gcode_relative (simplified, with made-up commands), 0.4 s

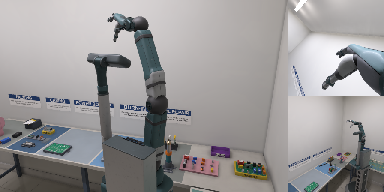R 135 279 966, 22 81 -54, 24 49 84, 96, tips 15 -12 123, 21 106 124, 4 106 125. Base. Camera -733 -579 969, 76 58 -29, 60 -80 -3

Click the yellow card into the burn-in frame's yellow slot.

M100 (base) 0.0 0.0 -12.7
